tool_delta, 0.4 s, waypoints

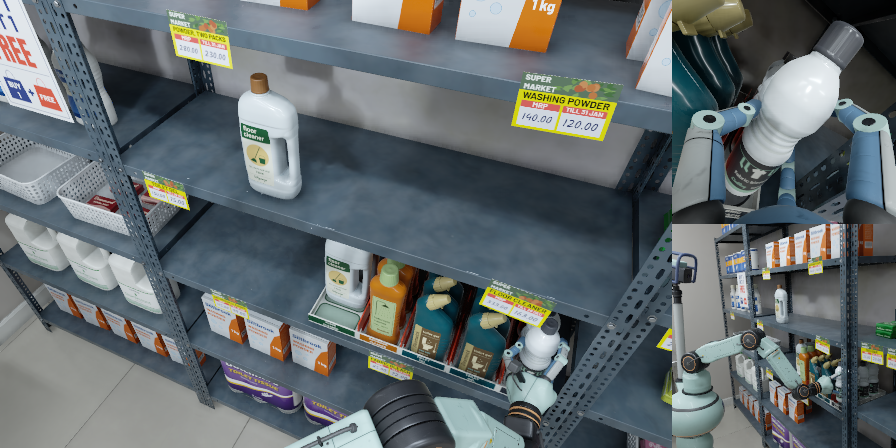R 438 914 568, 45 -2 89, 89 -4 -45, 76, tips 0 -35 147, 40 32 147, -41 32 148. Base. Camera 1071, 0 69 72, 100 0 0

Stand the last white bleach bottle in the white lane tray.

R475499503499500499485t500528490i491483499m511484499 B500500500
